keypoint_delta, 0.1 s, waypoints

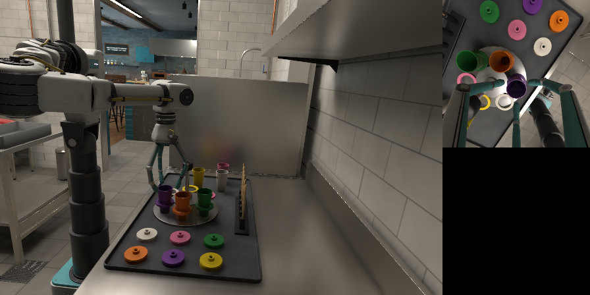R -158 354 793, 0 100 0, -100 0 4, 62, tips 0 -37 199, 32 19 200, -33 20 200. Base. Camera 462, 2 26 96, 100 -6 0

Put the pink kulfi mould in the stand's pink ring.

R506399509506501500492499502t500496500i504502500m498501500 B500500500
